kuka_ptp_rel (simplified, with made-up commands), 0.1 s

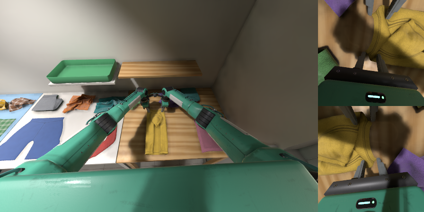R joints 53 5 -60 39 59 -74 -64, 701 -62 21, -6 20 -98, 100 1 -6, 35. L joints 51 3 -55 38 54 -75 -64, 703 58 21, -6 -19 -98, -100 0 6, 35. Torso joints 807. Base. Head -3 52. Camera 133 -4 791, 62 -3 -79, -5 -100 0

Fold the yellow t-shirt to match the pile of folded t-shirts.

R: PTP_REL {A1 0.10, A2 -0.43, A3 0.01, A4 -0.87, A5 0.00, A6 0.30, A7 -0.36}
L: PTP_REL {A1 -0.05, A2 -0.10, A3 0.00, A4 -0.26, A5 -0.02, A6 0.18, A7 -0.12}
